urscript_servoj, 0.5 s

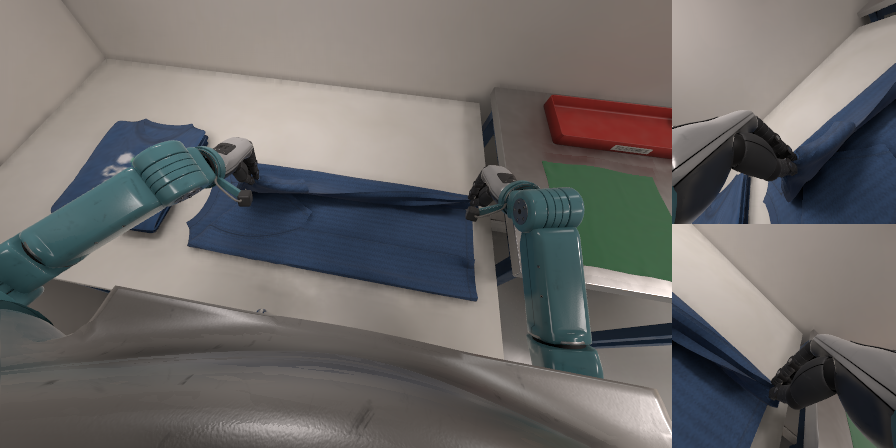R joints 11 15 -7 110 6 -67 12, 512 -249 67, 17 0 -99, 99 0 17, 0, tips 16 36 125, 21 49 125, 5 48 126. L joints 15 51 -30 132 14 -73 52, 440 254 126, 17 0 -99, -99 0 -17, 0, tips 13 -39 125, 22 -50 125, 3 -50 125. Torso joints 330. Base. Camera 123 11 586, 45 8 -89, 18 -98 0
servoj([0.2000, 0.2558, -0.1250, 1.9202, 0.1126, -1.1713, 0.2163]) # right
rq_move(255) # right
set_thumb([0.016, 0.036, 0.125]) # right
set_index([0.021, 0.049, 0.125]) # right
set_middle([0.005, 0.048, 0.126]) # right
servoj([0.2598, 0.8963, -0.5207, 2.3071, 0.2378, -1.2778, 0.9102]) # left
rq_move(255) # left
set_thumb([0.013, -0.039, 0.125]) # left
set_index([0.022, -0.050, 0.125]) # left
set_middle([0.003, -0.050, 0.125]) # left
set_torso([0.330])
set_base([0.000, 0.000, 0.0000])

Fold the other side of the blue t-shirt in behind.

servoj([0.1267, 0.2566, -0.1180, 1.9423, 0.0980, -1.1027, 0.2236]) # right
set_thumb([0.020, 0.074, 0.105]) # right
set_index([0.018, 0.026, 0.112]) # right
set_middle([0.005, 0.035, 0.118]) # right
servoj([0.0620, 0.9377, -0.5388, 2.3365, 0.0474, -1.1530, 1.0229]) # left
set_thumb([0.021, -0.079, 0.104]) # left
set_index([0.017, -0.023, 0.111]) # left
set_middle([0.005, -0.037, 0.118]) # left
